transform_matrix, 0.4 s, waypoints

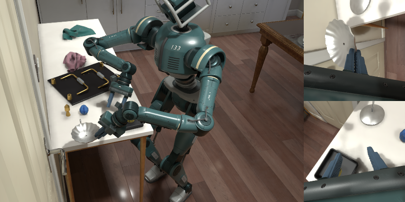R 401 -58 83, 62 23 -75, 34 -94 -1, 62. L 601 100 126, 44 -50 -74, -49 56 -67, 4. Base. Camera 1119 964 1066, -55 -58 -60, -75 67 4
right matrix: 0.710 0.340 0.617 0.401 0.251 -0.940 0.230 -0.058 0.658 -0.008 -0.753 0.083; gripper: 0.062
left matrix: -0.752 -0.491 0.439 0.601 -0.659 0.560 -0.503 0.100 0.001 -0.668 -0.744 0.126; gripper: 0.004
base: 0.000 0.000 0.000

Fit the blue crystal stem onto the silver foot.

right matrix: 0.753 -0.029 0.657 0.494 -0.025 -1.000 -0.015 -0.191 0.657 -0.005 -0.754 0.078
left matrix: -0.752 -0.489 0.442 0.601 -0.659 0.558 -0.505 0.100 0.000 -0.671 -0.742 0.127; gripper: 0.000
